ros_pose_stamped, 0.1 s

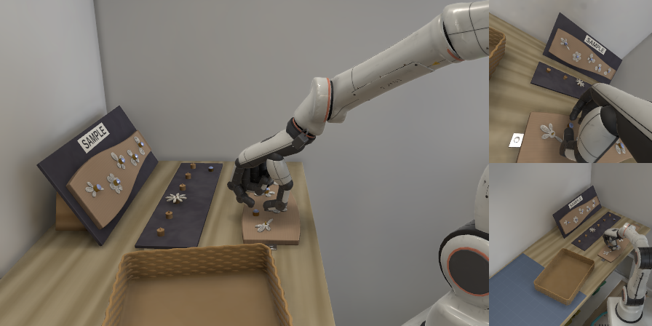R 159 -455 37, 1 -1 -100, 47 -88 1, 8, tips 24 45 155, 25 88 157, 9 62 106, -14 57 94, -31 55 85. Base. Camera 699 259 482, -54 -77 -35, -82 58 -1
pose: {position: {x: 0.1591, y: -0.4553, z: 0.0374}, orientation: {x: 0.970, y: 0.243, z: 0.005, w: 0.006}}
gripper: {position: 0.0083}
thumb: {thumb_x: 0.0244, thumb_y: 0.0452, thumb_z: 0.1547}
index: {index_x: 0.0248, index_y: 0.0879, index_z: 0.1567}
middle: {middle_x: 0.0088, middle_y: 0.0616, middle_z: 0.1056}
ring: {ring_x: -0.0137, ring_y: 0.0566, ring_z: 0.0942}
little: {little_x: -0.0305, little_y: 0.0554, little_z: 0.0850}
base: {forward: 0.0000, left: 0.0000, turn_left: 0.000}

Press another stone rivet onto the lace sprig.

pose: {position: {x: 0.1531, y: -0.4651, z: 0.0377}, orientation: {x: 0.975, y: 0.224, z: 0.000, w: 0.009}}
gripper: {position: 0.0084}
thumb: {thumb_x: 0.0243, thumb_y: 0.0446, thumb_z: 0.1549}
index: {index_x: 0.0244, index_y: 0.0880, index_z: 0.1566}
middle: {middle_x: 0.0084, middle_y: 0.0616, middle_z: 0.1051}
ring: {ring_x: -0.0137, ring_y: 0.0566, ring_z: 0.0943}
little: {little_x: -0.0303, little_y: 0.0555, little_z: 0.0851}
